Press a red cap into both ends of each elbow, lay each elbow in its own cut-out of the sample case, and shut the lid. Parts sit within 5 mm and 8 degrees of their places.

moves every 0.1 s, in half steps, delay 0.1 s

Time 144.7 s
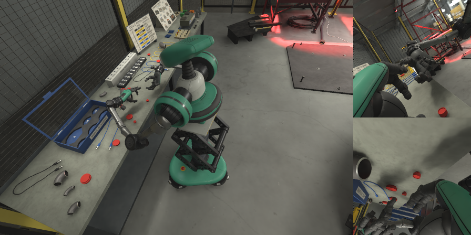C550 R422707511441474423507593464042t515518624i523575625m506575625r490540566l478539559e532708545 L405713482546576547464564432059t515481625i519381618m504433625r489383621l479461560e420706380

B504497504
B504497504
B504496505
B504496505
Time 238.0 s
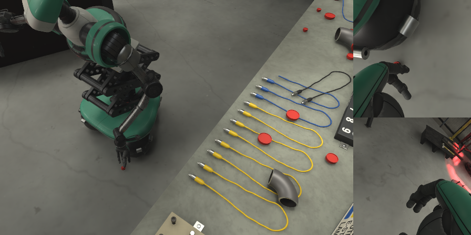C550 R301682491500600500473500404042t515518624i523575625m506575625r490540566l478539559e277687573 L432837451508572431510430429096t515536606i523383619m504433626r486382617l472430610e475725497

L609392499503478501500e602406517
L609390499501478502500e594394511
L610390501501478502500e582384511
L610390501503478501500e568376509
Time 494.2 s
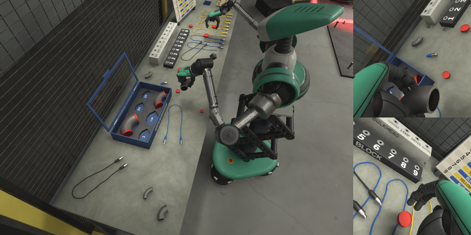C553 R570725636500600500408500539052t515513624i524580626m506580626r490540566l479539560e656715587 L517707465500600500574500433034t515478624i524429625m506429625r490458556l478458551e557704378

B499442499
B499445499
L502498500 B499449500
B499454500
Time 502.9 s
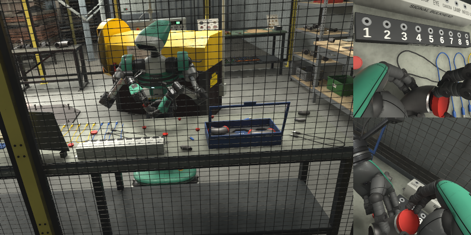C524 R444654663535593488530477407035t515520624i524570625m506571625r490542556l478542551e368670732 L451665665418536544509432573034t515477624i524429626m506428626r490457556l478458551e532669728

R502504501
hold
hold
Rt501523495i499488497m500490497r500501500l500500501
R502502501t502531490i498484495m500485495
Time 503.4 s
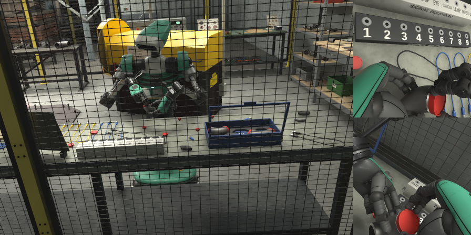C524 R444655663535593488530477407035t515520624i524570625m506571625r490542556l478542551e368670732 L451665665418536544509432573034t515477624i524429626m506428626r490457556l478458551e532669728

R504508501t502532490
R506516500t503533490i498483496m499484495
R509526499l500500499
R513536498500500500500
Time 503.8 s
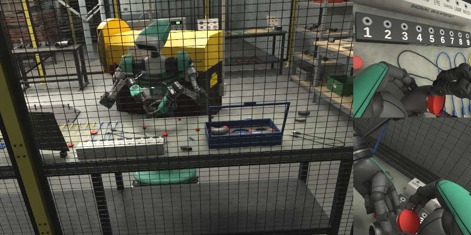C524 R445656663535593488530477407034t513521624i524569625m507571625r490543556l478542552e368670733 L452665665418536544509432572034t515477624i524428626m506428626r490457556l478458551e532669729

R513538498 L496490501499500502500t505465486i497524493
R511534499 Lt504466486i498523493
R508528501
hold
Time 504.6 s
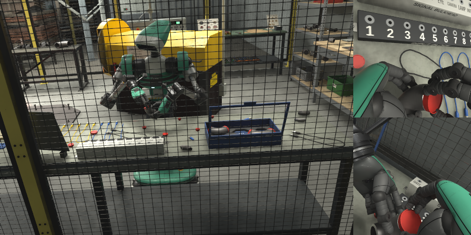C524 R446658662535593487529476407033t514521624i524568625m506571625r490543556l478542551e369672734 L452667665418536544508431572033t512473623i524425626m505423627r490457556l478458551e532670729

R488472505
R491474503 Li497522494m500522492
hold
R495486503 Lt502464486i497518495m500518493
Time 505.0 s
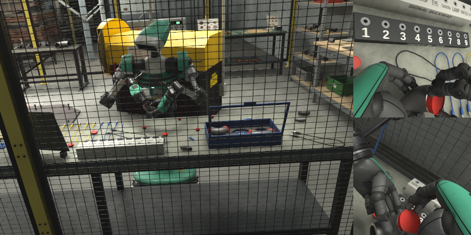C524 R444654663535593488530477407033t514522624i524569626m506572625r490543556l478542551e368670732 L451664665417535544510432573034t516477624i525429626m506428626r490457556l478458551e531669728

Rt504532489i497483494m500483493
hold
Rt503524493i498487496m500487495
Rt501509498i499496499m500496499
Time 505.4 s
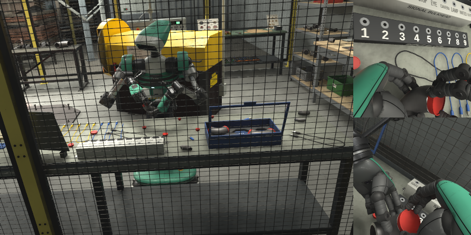C524 R444654663535593488530477407033t514522624i524569625m506571625r490543556l478542551e368670732 L450664665417535544510432573034t515477624i525429626m506428626r490457556l478458551e531669728

Rt499500500i500501501m500501501
Rt499499500i500502500m500502500
Rt499499500i500502500m500502500 Lt502461484
Rt500495500i500506500m500505500r500499502l501499502
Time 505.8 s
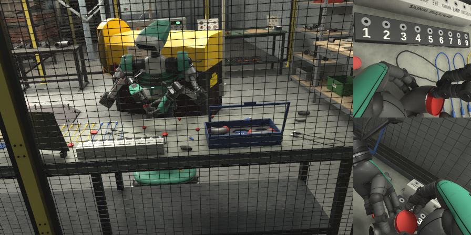C524 R444653663535593488530477407035t514521624i524570626m506572626r490543556l478542551e368669732 L451665665418536544509432572034t513476624i525429626m506427626r490457556l478458551e531669728

R500498500t501492500i500510500m500510500r500498504l500499503
Rm500507500r500497504l500499503 Lt508463485m499521493
Rt501496500m500503500r500499505l501498506
Ri499501500r500499504
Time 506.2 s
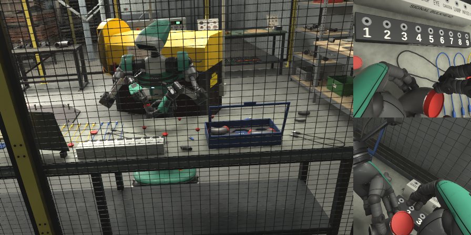C524 R443652663535593488530477407052t515513624i524580626m506581625r490540560l478541554e368669732 L451665665418536544509432572033t510476623i525429626m506426626r490457556l478458551e532669728

Rr500500504l500500503
Rl500500502
R497496501r500500502
R493486502 Lt509463485
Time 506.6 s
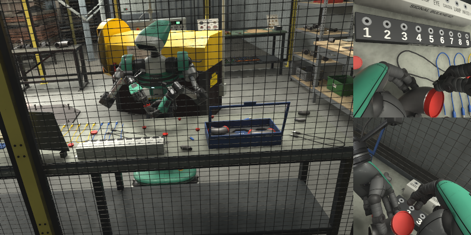C524 R443652663535593488530477407053t515513624i524580626m506581625r490540565l478539559e368669732 L451665665418536544509432572033t510476623i525429626m506426626r490457556l478458551e532669728

R484478503 L502496501
R461476504501500504500t500501500 L511494504493504496500
R433482506504500508500 L523490507487510489500
R410500504505500510500 L538484512477516480500
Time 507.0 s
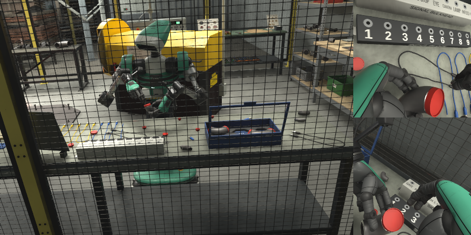C524 R437648664533593488530478407053t515513624i523580626m506581625r490540566l478539559e366667731 L453665666419539544509434574034t512476623i525428626m506426626r490457556l478458551e532669728

R396522502504500514500 L551478517469522471500
R391532500504502514500 L559474519464526467500
R391534500506502515500e452498550 L561474520464528469500
R391536498506502515500 L563476520464528469500
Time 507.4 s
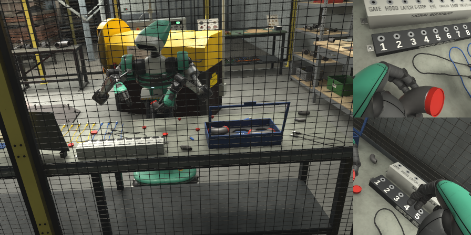C524 R412654665524597492531484406052t515513624i523580626m506581625r490540566l478539559e352666742 L466661669440567543511453588034t512476623i525428626m506427626r490457556l478458551e542662728

R391536498506502515500 L563476520462526467500
R389536499505500516500 L560476522462526467500
R389536499505500516500 L560476524464526467500
R391536500504502514500 L560478524464526469500t508462484m500520493
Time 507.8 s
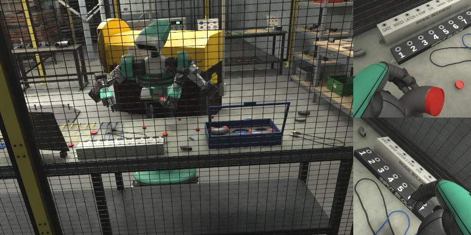C524 R391661665514599495532491406052t515513624i523580626m506581625r490540566l478539559e345664750 L479658673463587532519473594034t512476623i525428626m506427626r490457556l478458551e549658730

R391536500504502514500 L562478522464528469500
R391534498506502515500 L560480524464528467500
R398532498506502515500 L556482522466524470500
R420526501503500511500 L544486519474518477500
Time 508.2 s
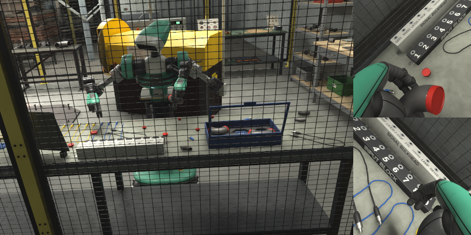C524 R364669665504600499531498405052t515513624i523580626m506581625r490540566l478539559e338660760 L494654677493599508536496593034t515476624i525428626m506427626r490457556l478458551e562653739

R447516502501500509500 L530490512484512484500
R475508500 L515494505492506491500
hold
R500500500 L500498500t504462484m500519493
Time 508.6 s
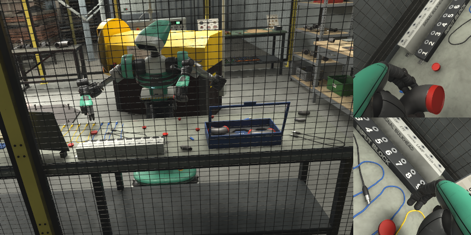C524 R357672665500600500532500405052t515513624i523580626m506581625r490540566l478539559e337659762 L499653679500600500541500591034t515476624i525428626m506427626r490457556l478458551e565651743

hold
hold
hold
R499514502
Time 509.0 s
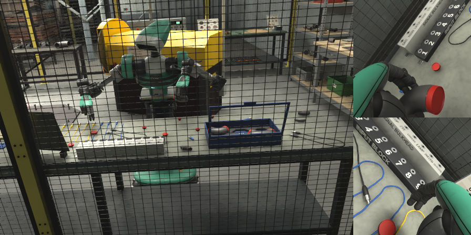C524 R357671665500600500531500405052t515513624i523580626m506581625r490540566l478539559e337659762 L498653679500600500541500591034t515476623i525428626m506427626r490457556l478458551e565651743

R499534502
R499560502
R499574502 Lt503462485m500519494
R497574501
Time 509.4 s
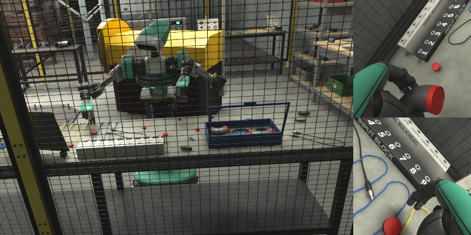C524 R357681665500600500532500405052t515513624i523580626m506581625r490540566l478539559e338661765 L498653678500600500541500591034t515476623i525428626m506427626r490457556l478458551e565651743

R499564502
R499552502
R499544502
R499532502
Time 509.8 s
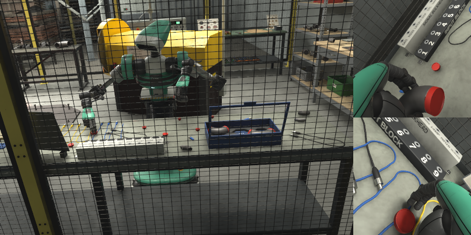C524 R357695665500600500532500405052t515513624i523580626m506581625r490540566l478539559e340667769 L498653678500600500541500591034t513476623i525428626m506426626r490457556l478458551e565651743

R500520500
hold
hold
hold
R500494500t500505500i500495500m500495500 L494498500497504495500
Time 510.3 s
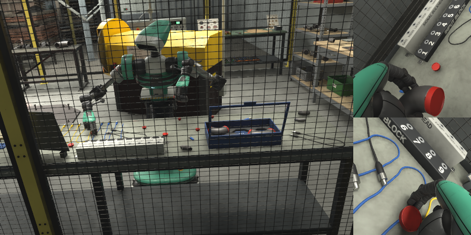C524 R357698665500600500532500405052t515513624i523580626m506581625r490540566l478539559e341668769 L498653679500600500541500591034t513476623i525428626m506426626r490457556l478458551e565651743

R500488500 L486498498496510486500t506462484m499520493
R500490500t500505500i500495500m500495500 L475500494491516476500
R500496500t500504500i500494500m500495500 L465502493489520469500
Rt500504500i500493500m500495500 L460504493488522465500
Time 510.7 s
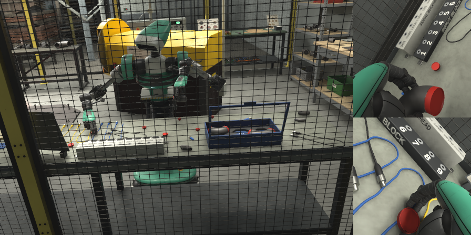C524 R357696665500600500532500405042t515518624i523575626m506575625r490540566l478539559e341667769 L495653677513599495548498588034t513476623i525428626m505426626r490457556l478458551e561650737

Rt500504500i500493500m500495500 L461504491487524462500
Rt500501500i500498500m500499500 L461504491487524462500
Rt501507499i500496499m500498499r500500499 L460504493487524462500
Rt501513497i499494498m500496498r500500497l501500497 L462504494487524462500
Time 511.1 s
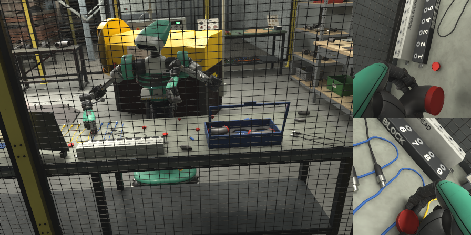C524 R357696665500600500532500405038t515519625i524571626m506572626r490540566l478539559e341667769 L489654675534592484560492580034t513476623i525428626m505426626r490457556l478458551e555648730

R500498500t501516497i499492498m500494498 L462504494486524464500
R500488500m500494498r500500497 L462506494486524464500
R500472500t501515497i499491498m500492498r500500497l501500498 L462506494487524462500
R502450501l501500498 L465506493487524462500
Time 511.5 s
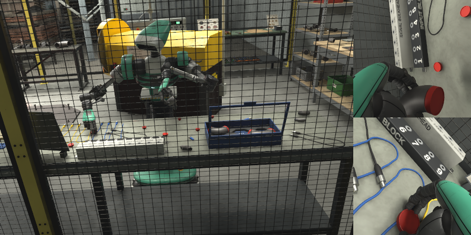C524 R357695665500600500532500405035t515521624i524570626m506572625r490540563l479539557e340667769 L481656673554578467570481569034t513476623i525428626m505426626r490457556l478458551e548645723

R506434500r500500497l500500498 L465508493486524464500
R521428500500496500500r500500497l500500498 L465508493486524464500
R539426502500490500500 L465508493486524464500
R569430501500484500500r500501498l500501498 L465508493489522463500
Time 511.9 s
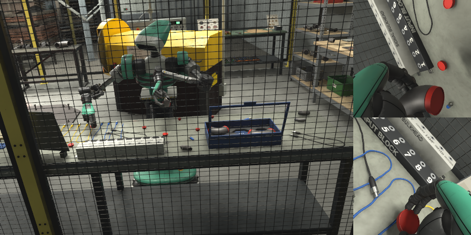C524 R359683665500600500532500405035t515521624i524570626m506572625r490540559l479539554e339663765 L474657671565557450574467559034t513475623i525428626m505426626r490457556l478458551e540642718

R592438501498478499500e514498452 L466508493489524463500
R605442501497476501500e522502446 L466508493486524464500e473478485
R609444502497476501500r499501499l500501499 L468508494486524464500
R609444502496474499500 L469506492487524462500
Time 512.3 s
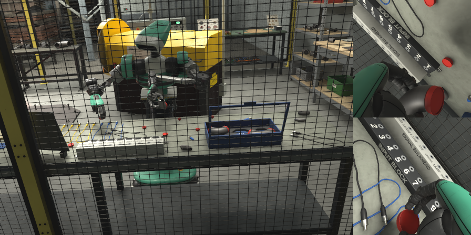C524 R377670665499600499546499411035t515521624i524570626m506571625r491541557l479540552e341662756 L467658668568532434572452550034t513475623i525428626m505426626r490457556l478458551e534638714

R609448502496474499500 L469508492489524463500
R611446502498474499500t502515497r500502499l500501499 L469508492488524465500
R611446502497474501500 L471508493488522467500
R609446502496474501500 L478506495492516474500
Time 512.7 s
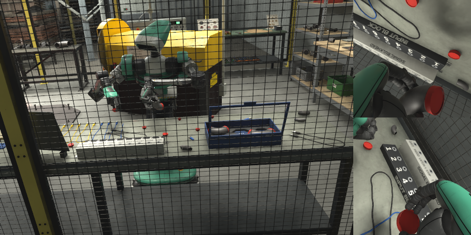C524 R403657665499600496564498423035t515521624i524570626m506571625r490542556l478542551e351659737 L459659666559504419564436543034t513475623i525427626m505426626r490457556l478458551e527634712

R609446502496476499500 L487502496495512484500
R609446502498476499500 L494500498497506491500
R609448502498474499500 Lt504462484
R608448504496474499500 L499498502
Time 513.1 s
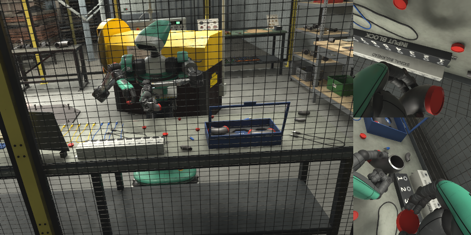C524 R426645665499600494577497436035t516521624i524570626m506571625r490543556l478542551e365653723 L456660665553494415559430541034t513475623i525427626m505426626r490457556l478458551e525633711

R606452503496476501500
R598468503496478501500
R582490499496482499500
R553508498499488497500
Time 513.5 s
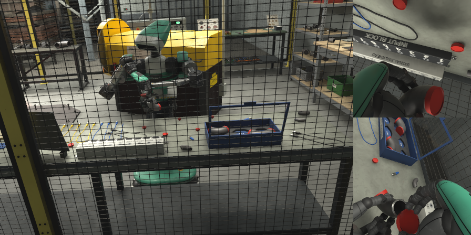C524 R446638665499600492586497449035t516521624i524570626m506571625r490543556l478542551e377648715 L456660665553495415559430541033t513475623i525428626m505426626r490457556l478458551e525633711

R525516500498494499500
R508512501498498499500
hold
hold
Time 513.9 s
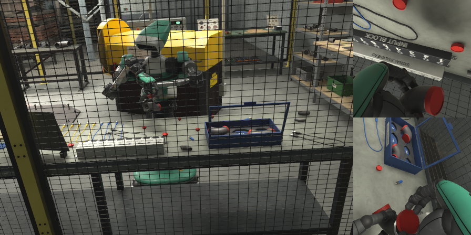C524 R454640664500600491589496454035t516521624i524570626m506571625r490543556l478542551e381648714 L456660665553495415559430541033t513475623i525428626m505426626r490457556l478458551e525633711

hold
R497502497503500499500
R496506494503500497500
R493510489506500496500 L500498500
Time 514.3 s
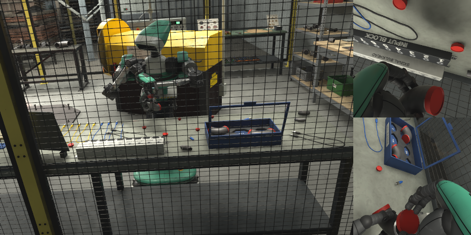C524 R453641663501600492589496454035t516521624i524570626m506571625r490543556l478542551e381649714 L456660665553495415559431541033t513475623i525428626m505426626r490457556l478458551e525633711

R492514485508500496500
R494512487507500498500
R496508492
R499502497501500498500
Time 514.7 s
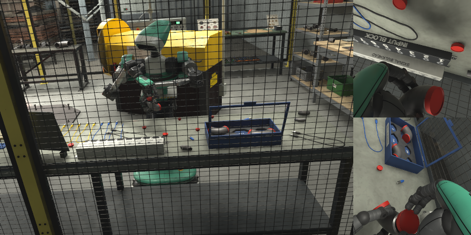C524 R452643661503600497589496454035t516521624i524570626m506571625r490543556l478542551e381649715 L456660664553495415559431541033t513475623i525428626m505426626r490457556l478458551e525633711

R500500500
hold
hold
R500502500
R500506500501500503500
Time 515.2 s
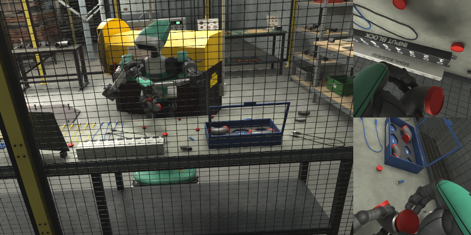C524 R452643661504600497589495454035t516520624i524570626m506571625r490543556l478542551e381650715 L456660665553495415559431541033t513475623i525428626m505426626r490457556l478458551e525633711

R502508501
R502510501
R502510501t500515497m500493498
R499508502
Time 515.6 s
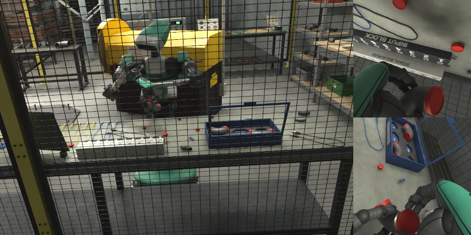C524 R452646661503600498589497454035t515520624i524570626m506571625r490543556l478542551e381651715 L456660665553495415559431541033t513475623i525428626m505426626r490457556l478458551e525633711

R499506502
R500504500
hold
hold
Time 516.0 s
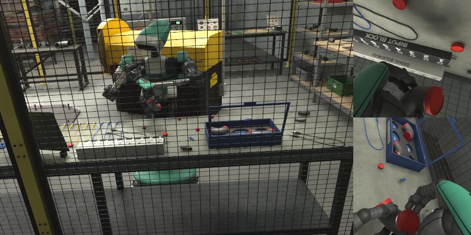C524 R452647660503600497589497454035t515521624i524570626m506571625r490543556l478542551e381651715 L456660665553495415559430541033t513475623i525428626m505426626r490457556l478458551e525633711

hold
R499500502t502524494i498488497m500489497l500500501
R499502502t503532490i498483495m500485495
R499508502t503533489
R500516500t503533489i498482495m499484495l501500500
R502530501
R502540501t504533489m499484494
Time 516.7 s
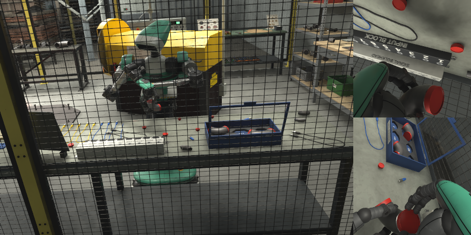C524 R452648660503600497589496454033t514521624i525569625m506571625r490543556l478542551e380653716 L456660665553495415559430541033t513473623i526426626m506424627r490457556l478458551e525634711

R500540500 Lt503466484i496523494m500524491
R499538502 Lt504471487i495527493m500527489
hold
hold
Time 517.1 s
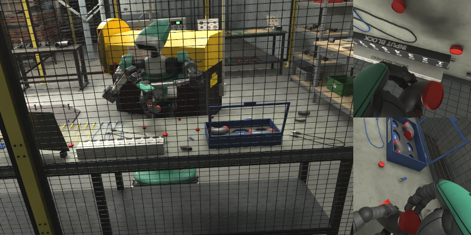C524 R453652660504600496589495454032t515521624i524566625m506570623r490543556l478542551e380655717 L456661665553496415559430540033t516468622i529421626m508420627r490457556l478458551e525634711

R499516502
R497506501
R497488501
R497474503
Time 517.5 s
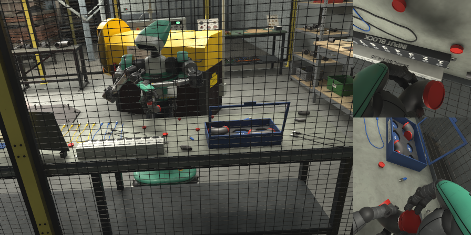C524 R453651660504600496589495454032t515521624i524566625m506570623r490543556l478542551e380654717 L456661665553495415559430540033t517469622i529421626m508420627r490457556l478458551e525634711

R497472503
R499476502 Lt504468487i494523494m498524492
R500484500 Li495520495m499521493
hold
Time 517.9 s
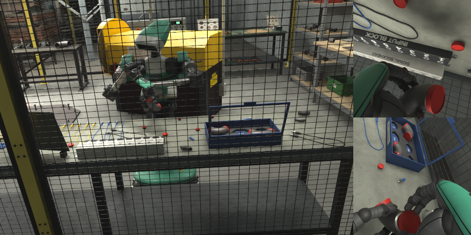C524 R452645661503600497589497454033t515521624i525567625m506571624r490543556l478542551e381651715 L456659664553495415559431541033t516474623i527426626m506425626r490457556l478458551e525633711

Lt503464485i496521495
hold
R501498503
R503498505496500501500
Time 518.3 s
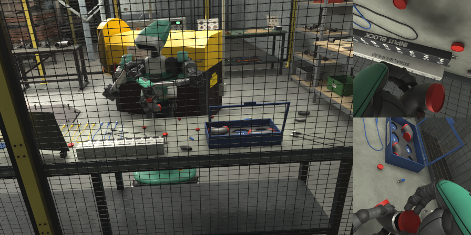C524 R452645661503600498589497454033t515521624i525567625m506571624r490543556l478542551e381650715 L456660665553495415559431541033t517474623i526425626m506426626r490457556l478458551e525633711

R504500508491500501500
R506506508489500503500
R506508508489500503500
R503510505493500502500 Lt502464485
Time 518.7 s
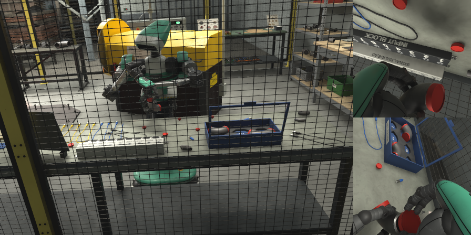C524 R453646662501600490589495454033t515521624i525567625m506571624r490543556l478542551e380652716 L456660665553495415559431541033t517474623i526425626m506426626r490457556l478458551e525633711

R500510500
R500508500t503533489m500483494
R500504500
Lt502465485
